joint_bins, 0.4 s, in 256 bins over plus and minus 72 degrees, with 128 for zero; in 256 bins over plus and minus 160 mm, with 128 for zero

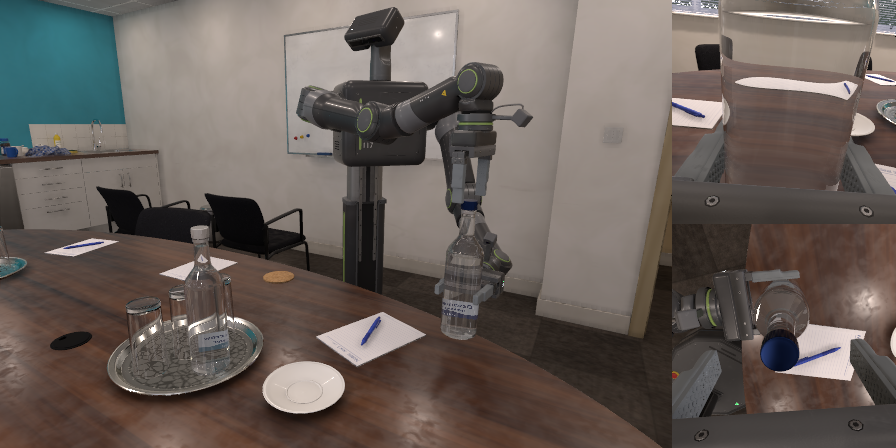R joints 82 -5 32 11 -109 166, 697 -24 347, 0 -1 -100, 60 -80 0, 102. L joints 39 -5 32 110 -45 61, 704 -39 138, 60 -80 -1, -80 -60 0, 72. Torso joints 750. Camera 1416 -461 481, -95 22 -24, 22 97 0

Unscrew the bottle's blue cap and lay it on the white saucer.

126 127 129 127 130 128 237 128 128 128 128 128 128 145 128
